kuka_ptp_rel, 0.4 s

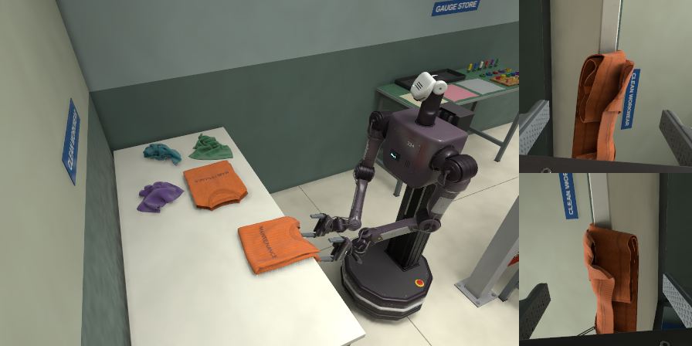R joints 9 0 -52 48 69 35 -50, 543 -82 746, 93 0 37, 37 0 -93, 110. L joints 1 -3 -34 57 48 47 -68, 544 84 747, 92 0 38, -38 -1 92, 107. Torso joints 657. Base. Camera 1168 875 1921, -29 -75 -60, -92 38 -3

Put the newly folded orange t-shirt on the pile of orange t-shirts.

R: PTP_REL {A1 3.57, A2 -2.90, A3 3.14, A4 -5.83, A5 -1.09, A6 3.04, A7 1.43}
L: PTP_REL {A1 3.84, A2 -1.03, A3 1.38, A4 -3.90, A5 -1.23, A6 1.48, A7 0.41}
